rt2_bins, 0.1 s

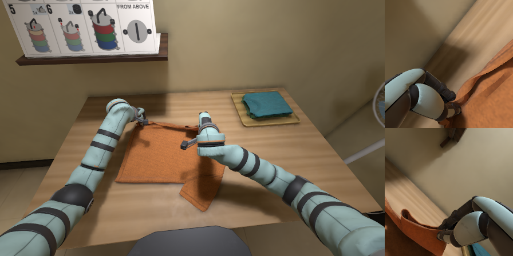R 531 -86 885, 45 -5 -89, 89 -10 45, 0, tips 14 33 105, 18 41 105, 4 40 106. L 636 181 798, 2 0 -100, -99 11 -2, 0, tips 13 -30 105, 19 -41 105, 4 -42 106. Base. Head -5 42. Camera 159 -7 1333, 62 -7 -78, -9 -100 1

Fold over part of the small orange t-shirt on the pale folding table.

0 128 128 128 128 128 128 255 128 128 128 128 128 128 128 128 128 127 128 130 128 124 128 255 128 128 128 128 128 128 128 128 128 128 128 128 128 128
